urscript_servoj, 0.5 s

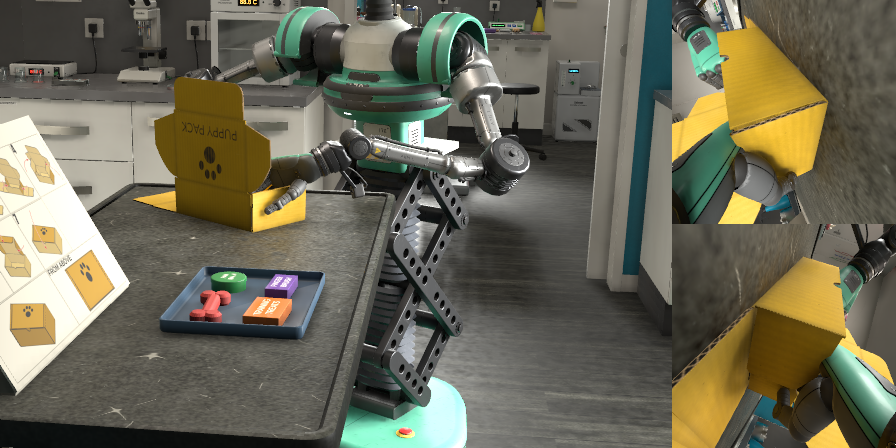R joints 51 57 -68 114 11 -20 -21, 565 -107 51, 92 -3 -38, 3 100 0, 0, tips 17 37 107, 19 51 108, 7 45 63, -10 43 56, -22 42 51. L joints 29 39 -33 109 50 -41 -79, 579 107 40, 87 1 -50, 3 100 7, 13, tips 14 -32 123, 21 -59 123, 5 -62 124, -13 -61 121, -28 -64 109. Torso joints 260. Base. Camera 2000 1317 484, -78 -57 -25, -59 81 2
servoj([0.8932, 0.9980, -1.1818, 1.9954, 0.1866, -0.3512, -0.3695]) # right
rq_move(255) # right
set_thumb([0.017, 0.037, 0.107]) # right
set_index([0.019, 0.051, 0.108]) # right
set_middle([0.007, 0.045, 0.063]) # right
set_ring([-0.010, 0.043, 0.056]) # right
set_little([-0.022, 0.042, 0.051]) # right
servoj([0.5086, 0.6803, -0.5717, 1.8975, 0.8800, -0.7070, -1.3731]) # left
rq_move(219) # left
set_thumb([0.014, -0.032, 0.123]) # left
set_index([0.021, -0.059, 0.123]) # left
set_middle([0.005, -0.062, 0.124]) # left
set_ring([-0.013, -0.061, 0.121]) # left
set_little([-0.028, -0.064, 0.109]) # left
set_torso([0.260])
set_base([0.000, 0.000, 0.0000])

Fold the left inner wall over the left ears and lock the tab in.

servoj([0.8660, 0.9918, -1.1613, 1.9887, 0.1480, -0.3434, -0.3609]) # right
set_thumb([0.021, 0.057, 0.094]) # right
set_index([0.023, 0.033, 0.094]) # right
set_ring([-0.011, 0.043, 0.056]) # right
set_little([-0.021, 0.041, 0.051]) # right
servoj([0.6277, 0.7060, -0.6052, 1.8276, 1.1322, -0.8801, -1.3599]) # left
rq_move(176) # left
set_thumb([0.015, -0.025, 0.124]) # left
set_index([0.021, -0.069, 0.126]) # left
set_middle([0.005, -0.069, 0.125]) # left
set_ring([-0.013, -0.069, 0.121]) # left
set_little([-0.028, -0.071, 0.109]) # left
set_base([0.000, 0.000, 0.0004])
